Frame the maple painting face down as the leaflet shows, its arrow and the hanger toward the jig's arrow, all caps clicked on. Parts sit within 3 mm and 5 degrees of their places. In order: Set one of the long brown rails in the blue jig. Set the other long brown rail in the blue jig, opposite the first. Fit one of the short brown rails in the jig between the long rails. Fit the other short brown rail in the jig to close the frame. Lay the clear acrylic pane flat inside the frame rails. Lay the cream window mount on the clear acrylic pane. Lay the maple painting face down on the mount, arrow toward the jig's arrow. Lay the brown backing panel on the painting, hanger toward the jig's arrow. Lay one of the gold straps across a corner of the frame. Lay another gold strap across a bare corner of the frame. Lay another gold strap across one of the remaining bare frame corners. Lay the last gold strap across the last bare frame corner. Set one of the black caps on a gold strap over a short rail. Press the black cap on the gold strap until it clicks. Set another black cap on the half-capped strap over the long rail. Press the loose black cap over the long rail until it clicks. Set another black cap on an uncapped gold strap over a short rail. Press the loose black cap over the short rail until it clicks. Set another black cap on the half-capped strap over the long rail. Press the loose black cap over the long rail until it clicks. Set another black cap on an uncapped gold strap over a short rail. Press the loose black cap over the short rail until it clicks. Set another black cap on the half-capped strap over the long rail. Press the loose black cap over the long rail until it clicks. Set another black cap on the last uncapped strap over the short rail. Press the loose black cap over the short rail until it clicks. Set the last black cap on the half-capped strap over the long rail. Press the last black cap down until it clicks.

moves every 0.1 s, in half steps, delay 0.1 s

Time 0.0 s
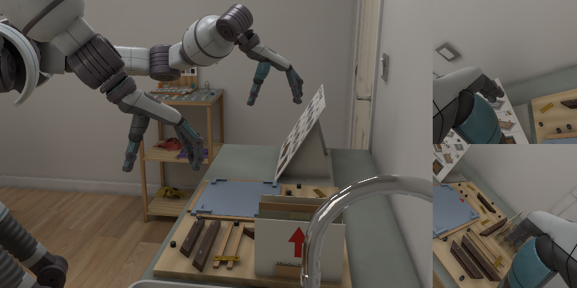C517 R468583492499600500599501516119t521486652i530630654m506630655e369442480 L543570596500600500401500485119t521513652i530370654m506370654e454553682

hold
B502498495
B506492483
B511483466
B515475449
B519469437
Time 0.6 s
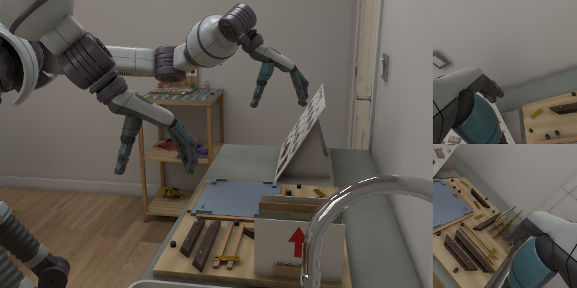C517 R464582481500600499600500510119t521486652i530630654m506630655e366442476 L545570581500600499400500491119t521513652i530370654m506370654e460553675

B521465431
B521465431
B520468435
B517473444
B513480458
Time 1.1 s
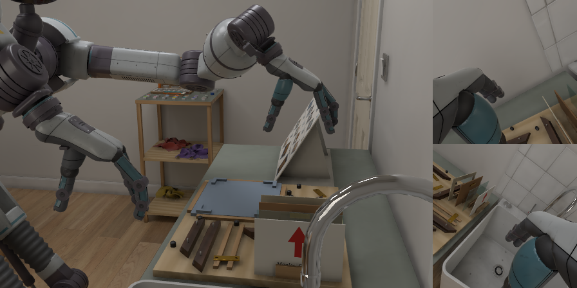C517 R444583435499600500599501486119t521486652i530630654m506630655e348443455 L547571513499600500401499514119t521513652i530370654m506370654e485553627

B507488476
hold
hold
hold
hold
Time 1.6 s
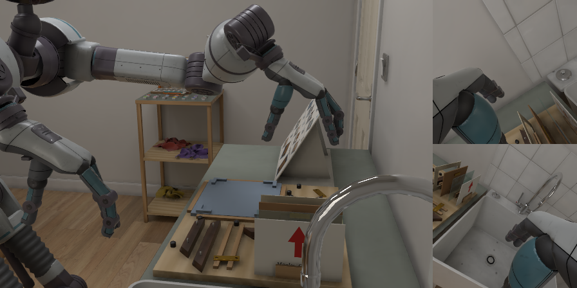C517 R437583426500600500598500480119t521486652i530630654m506630655e340443449 L544570497500600500402500520119t521513652i530370654m506370654e491553609

hold
hold
hold
hold
hold
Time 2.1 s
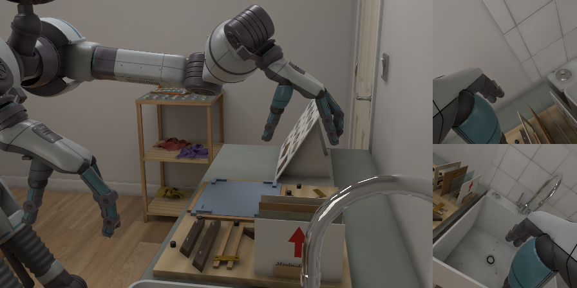C517 R437583425499600500598501480119t521486652i530630654m506630655e341442449 L544571497500600500402500520119t521513652i530370654m506370654e491553609

hold
L501502498
R500514497e506510499 L500516497e494554479
R500532500502500501500e510526500 L500536497e486616457
R500548500e510540500 L498556499500500503500e478652444
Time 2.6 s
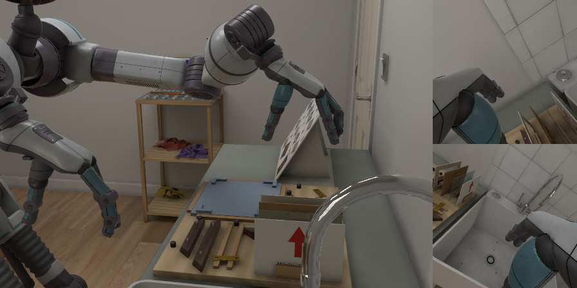C517 R437585426499600500598501480119t521486652i530630654m506630655e341443449 L544572497500600499402500520119t521514652i530370654m506370654e491555608

R503544500e503542505 L503548500e477640440
R501532498498500499500e497534510 L502530501501500498500e473616437
Re495520509 L497508500e471586438
L496492502e477546456
hold
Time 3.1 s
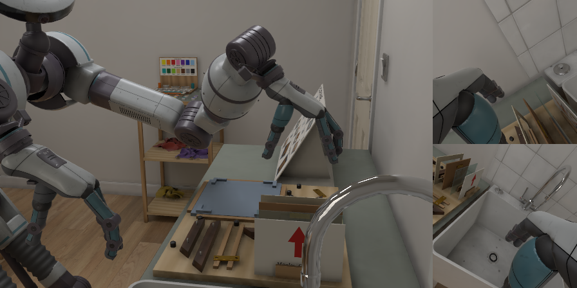C517 R438593426499600500598501480119t521486652i530630654m506630655e342452450 L544581497499600499402499520119t521514652i530370654m506370654e485588594

R500500500
hold
L501502498
E504500
E523502
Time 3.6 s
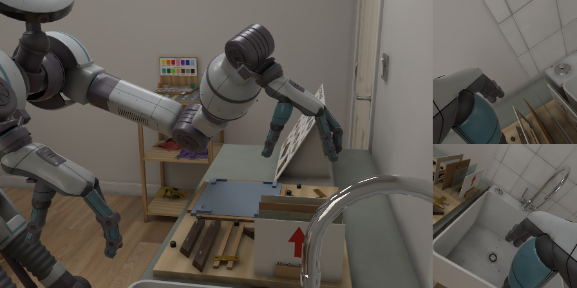C517 R438593426499600500598501480119t521486652i530630654m506630655e342452451 L544580497499600500402499520119t521514652i530370654m506370654e483590591

E554504
E589507
E614508
E621509
E608508
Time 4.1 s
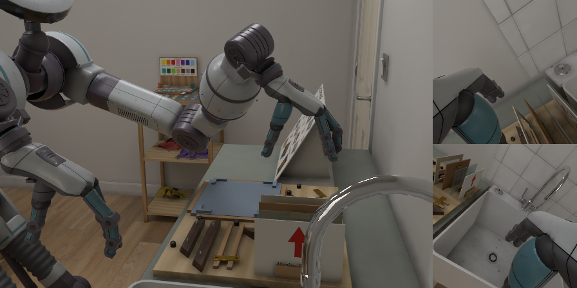C517 R437593426499600500598501480119t521486652i530630654m506630655e342452451 L544580497499600500402500520119t521514652i530370654m506370654e483590591

E577506
hold
hold
hold
hold
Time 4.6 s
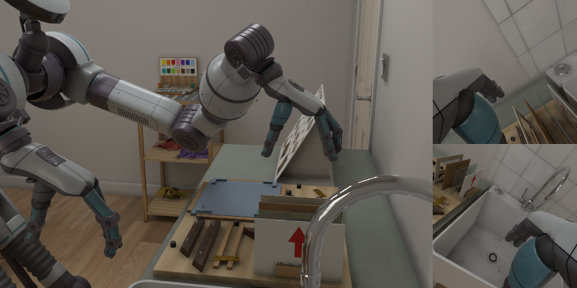C517 R437593426499600500598501480119t521486652i530630654m506630655e342452451 L544580497500600500402500520119t521514652i530370654m506370654e483590591

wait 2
L500498500
Rt500503501i500497501m500496500 L499482506e511480512
Rt500507501i500493501m500493500 L495466517e523460532
Rt500510501i500490501m500490500 L490462549500502500500e532456575
Rt500511500i500490500m500490500 L482474581500504500500e536456613
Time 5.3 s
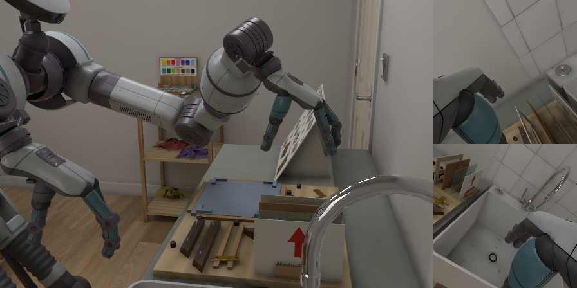C517 R437593425499600500598501480112t522492653i530623655m506625654e342452451 L543576499500600500402500520119t521514652i530370654m506370654e486586594

Rt500510500i500491500m500489500 L479480605500504500500e534454642
Rt500510500i500490500m500489500 L477484613500504502500e525450648
Rt500510500i500490500m500489500 L475484614498504502500e512464636
Rt500511500i500490500m500489500 L474484612498506502500e502470635
Rt500511500i500490500m500489500 L474486612500506502500e495462634
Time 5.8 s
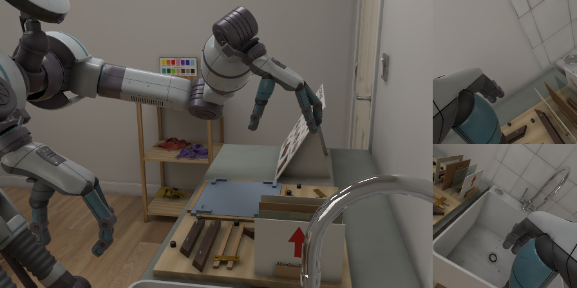C517 R437593426499600500598501480079t522508653i530607655m506607654e342452450 L538571525501600499403501524119t521514652i530370654m506370654e492575626

Rt500511500i500489500m500489500 L477482613501506504500e489456631
Rt500510500i500489500m500490500 L475482614501504504500e480474621
Rt500509500i500489500m500490500 L475484614500504502500
Rt500509500i500489500m500489500 L474484612500504502500
Rt500509500i500494500m500495500 L474486612500506502500
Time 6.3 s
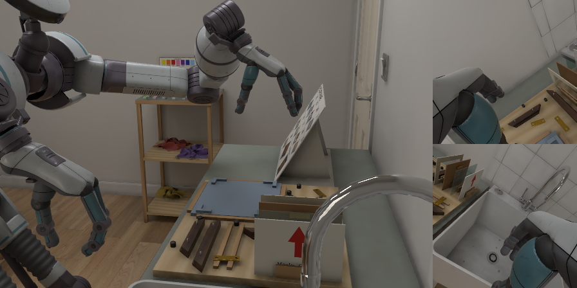C517 R437593426499600500598501480046t522524653i530590655m506590655e342452450 L531567553501600500404501528119t521514652i530370654m506370654e489569657

Rt500503500i500496500m500495500 L474484612500506502500
Rt500503500 L477484613500504502500e454494602
Rt500501500i500497500m500499500 L477484613500504502500
Rt500507498i500494498m500498499 L475484614500504502500
Rt500502500i500500499m499500500 L474484612500506502500
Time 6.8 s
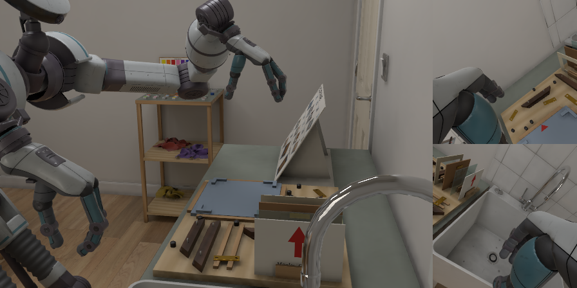C517 R437593426499600500598501480033t522531653i530583655m506584655e342452451 L525563581501600499405501533119t521514652i530370654m506370654e478569683

Ri500502500m499500500 L474484610
Rm500501500 L476484609502504502500
L474484612502504502500e421480590
L476484611500506502500e413476592
L476484609500506500500
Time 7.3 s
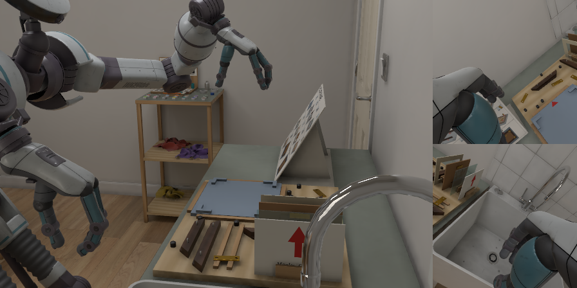C517 R437593425499600500598501480031t521532653i530584654m506584654e342452450 L518559609500600500407500537119t521514652i530370654m506370654e460567706

L477486603
L477484597500504500500
L480488588500504502500
L480490582
L483490577500502502500
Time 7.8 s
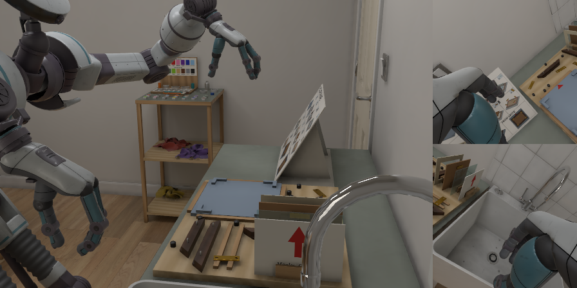C517 R437593426499600500598501480031t521532653i530584654m506584654e342452451 L512555634500600500409500541119t521514652i530370654m506370654e437560726

L485488573500504500500
L484490571
L484490569500502500500
L485490566500502500500
L485490564500504500500
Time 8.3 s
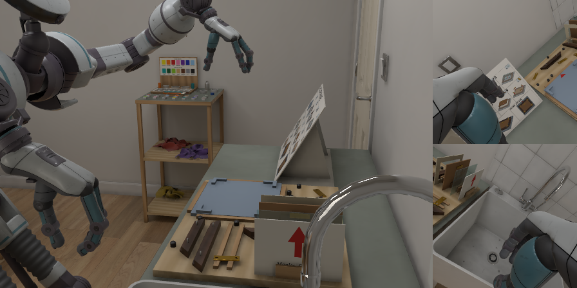C517 R437593426499600500598501480031t521532653i530584654m506584654e342452451 L508553652500600500410500543119t521514652i530370654m506370654e415550736

L488492558
L489494547
L495498526
L498500511
hold
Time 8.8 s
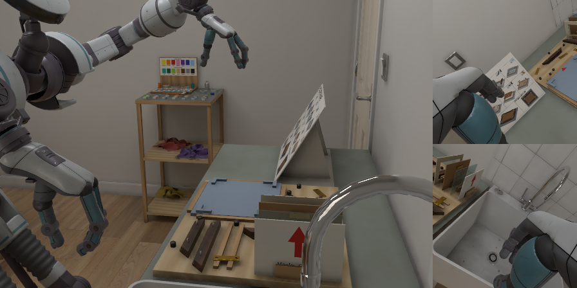C517 R437593426499600500598501480031t521532653i530584654m506584654e342452451 L505551663501600500410501544119t521514652i530370654m506370654e399539740

hold
hold
hold
hold
R500502498500502498500
R500502498502502498500
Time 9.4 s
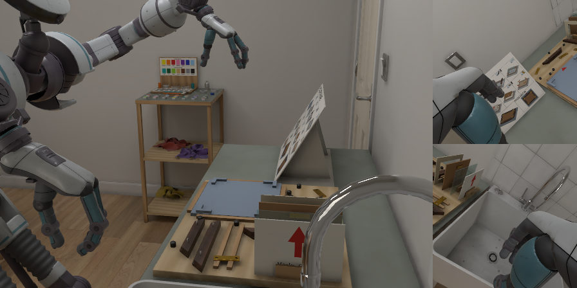C517 R437593425499600500598501480031t521532653i530584654m506584654e342452451 L505551663500600500410500544119t521514652i530370654m506370654e399539740

R499502496501502496500
R501502494501504496500
R501504494503504495500
R501504494503506493500
R503506493503506493500
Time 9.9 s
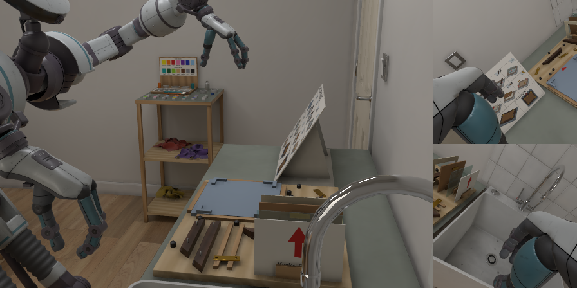C517 R438593424503600502597498477031t521532653i530584654m506584654e337455447 L505551663500600500410500544119t521514652i530370654m506370654e399539740

R503508495503506493500
R503508493503506493500
R505510497504506491500
R508512498504508491500
R510512500504508491500e451564453
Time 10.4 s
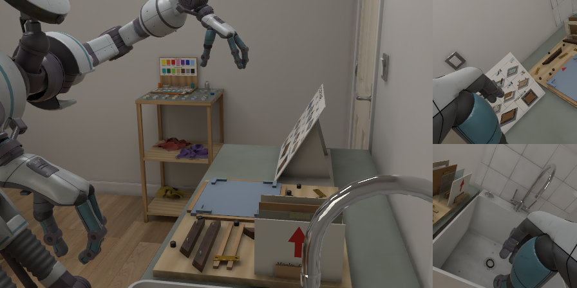C517 R439595423510599504596492472031t521532653i530584654m506584654e327464439 L506551663500600500410500544119t521514652i530370654m506370654e399539740

R515512501504506491500
R517514505506506491500
R520516508506506491500
R525516513508506488500e462588453
R530514518508506488500e467594452
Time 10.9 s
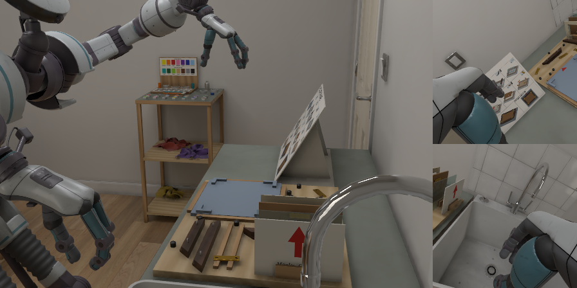C517 R445599425520598509592485465031t521532653i530584654m506584654e315485426 L506551663500600500410500544119t521514652i530370654m506370654e399538740

R533516522508504490500e476598452
R538512525506504491500e486596454
R543512530506502491500e494600454
R546510535507502492500e503600456
R549510539507502492500e514602458
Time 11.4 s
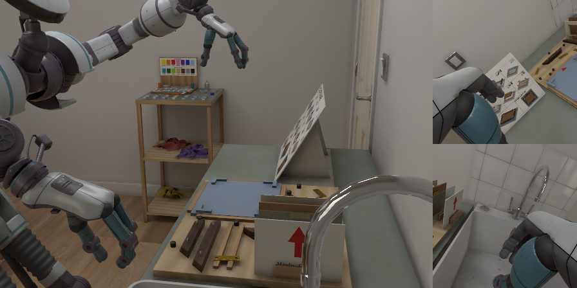C517 R454602431527595514590480461031t521532653i530584654m506584654e312504416 L506551663500600500410500544119t521514652i530370654m506370654e399538740

R550508543507502492500e523598463
R552506544507502494500e533596464
R553508546e540594465
R553506548504500499500e549590469
R551508551504498501500e560584475
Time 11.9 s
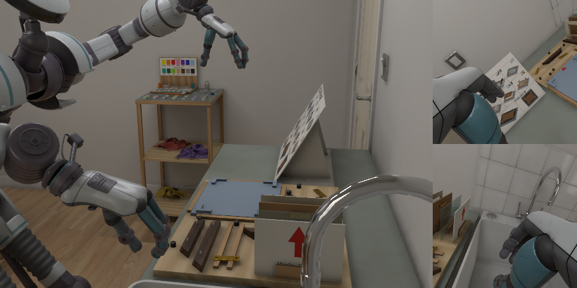C517 R467604442531593518588478459031t521532653i530584654m506584654e319529407 L505551663500600500410500544119t521514652i530370654m506370654e399538740

R550506555503498504500e569578477
R549506557501498506500e573572479
R545504560501498506500
R543502560500498508500
R540498563498496509500e586556492
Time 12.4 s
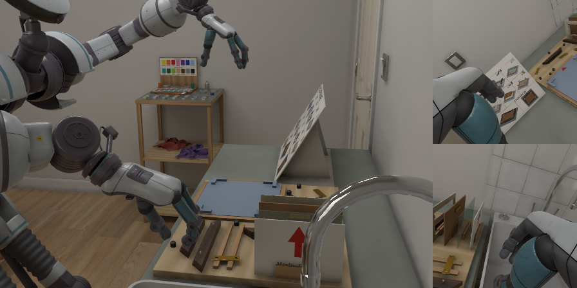C517 R479605456527594521590483459031t521532653i530584654m506584654e336548401 L506551663500600500410500544119t521514652i530370654m506370654e399538740

R538494566495494507500e585542495
R536490566495492507500e585532498
R532488567496492509500e591530503 L500500500
R528486566494492509500e589524506
R525486562491492508500e588520510
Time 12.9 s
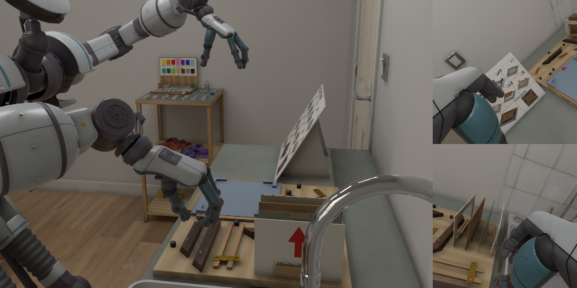C517 R488603473519596519593489465031t521532653i530584654m506584654e358559400 L506551663500600500410500544119t521514652i530370654m506370654e399538740

R522482559491492508500e584512511
R518482557491492508500e580504512
R516480556491492506500e577500515
R513480552489492506500e573500515
R512480547489492506500e566496515
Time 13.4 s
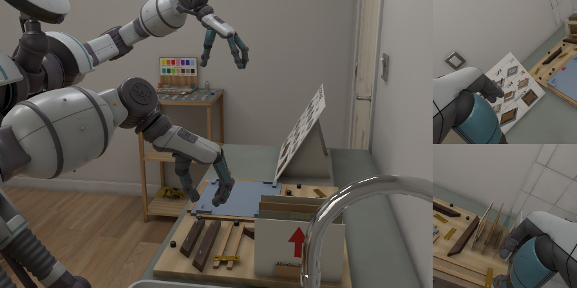C517 R492599487512598513596492472031t521532653i530584654m506584654e379562403 L506551663500600500410500544119t521514652i530370654m506370654e399539740

R509482543489492506500e565494519
R506482540491494504500e554492515
R503480536491494504500e550490516
R502484530493494504500e544490517
R503486526493496504500e537490513
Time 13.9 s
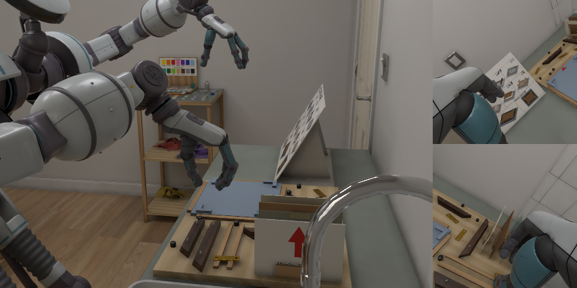C517 R494593497507600504598494479031t521532653i530584654m506584654e397560408 L506551663500600500410500544119t521514652i530370654m506370654e399539740

R503490522493496504500
R502488518
R501492514496498501500
R500494508496498501500
R499496506
